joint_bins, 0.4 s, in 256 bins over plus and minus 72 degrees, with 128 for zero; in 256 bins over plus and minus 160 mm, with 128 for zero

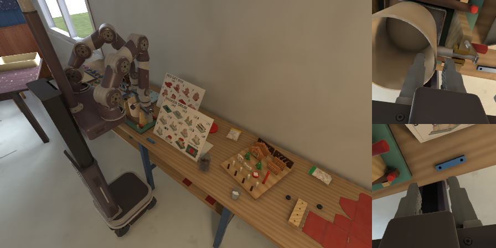R joints -9 38 19 132 0 -10 16, 299 -151 169, 0 0 -100, -11 -99 0, 39. L joints -30 37 16 113 -1 14 33, 360 18 202, 0 0 -100, 4 -100 0, 26. Torso joints 911. Base. Camera -279 -1008 993, 56 50 -65, 67 -75 0

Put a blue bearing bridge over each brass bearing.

133 137 135 123 128 117 180 105 142 115 124 133 130 141 135 70 128 128 128 128
